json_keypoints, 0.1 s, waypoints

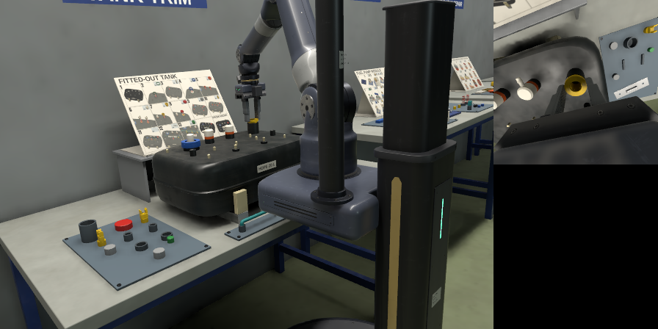R 512 -159 243, 0 0 -100, -1 -100 0, 41. Base. Camera -521 791 447, 73 -64 -26, -67 -74 -7
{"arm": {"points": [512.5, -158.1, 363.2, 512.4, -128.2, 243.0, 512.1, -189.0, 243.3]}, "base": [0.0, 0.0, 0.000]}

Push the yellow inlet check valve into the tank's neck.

{"arm": {"points": [510.6, -158.8, 355.4, 511.3, -133.2, 235.4, 511.3, -183.9, 235.3]}, "base": [-0.2, 0.3, 0.000]}
